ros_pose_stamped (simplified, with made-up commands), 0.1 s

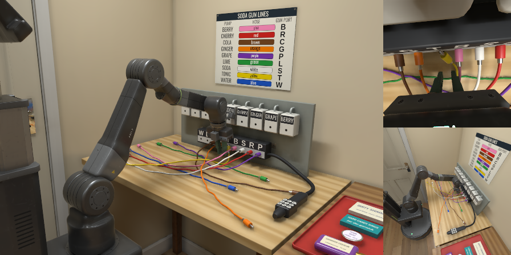R 694 -22 55, 22 0 -97, 1 -100 0, 20. Base. Camera -368 -861 501, 70 68 -24, 70 -72 1
pose: {position: {x: 0.6938, y: -0.0224, z: 0.0545}, orientation: {x: 0.994, y: 0.007, z: 0.112, w: 0.001}}
gripper: {position: 0.0200}
base: {forward: 0.0000, left: 0.0000, turn_left: 0.000}

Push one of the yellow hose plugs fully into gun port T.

pose: {position: {x: 0.6929, y: -0.0251, z: 0.0540}, orientation: {x: 0.992, y: 0.010, z: 0.124, w: 0.026}}
